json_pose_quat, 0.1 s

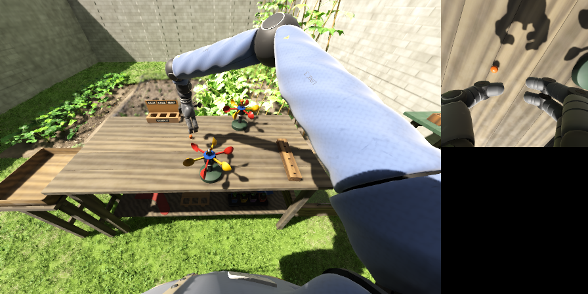R 880 142 953, -1 0 -100, -92 -40 1, 36, tips 0 -30 159, 15 29 160, -15 28 160. Base. Camera 141 -6 1509, 71 -3 -70, -5 -100 0
{"arm": {"position": [0.880, 0.142, 0.953], "rotation": [0.003, 0.835, -0.550, -0.006], "gripper": 0.036, "thumb": [0.000, -0.030, 0.159], "index": [0.015, 0.029, 0.160], "middle": [-0.015, 0.028, 0.160]}, "base": [0.000, 0.000, 0.000]}

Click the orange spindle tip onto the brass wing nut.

{"arm": {"position": [0.922, 0.161, 0.911], "rotation": [-0.002, 0.835, -0.550, 0.000]}}
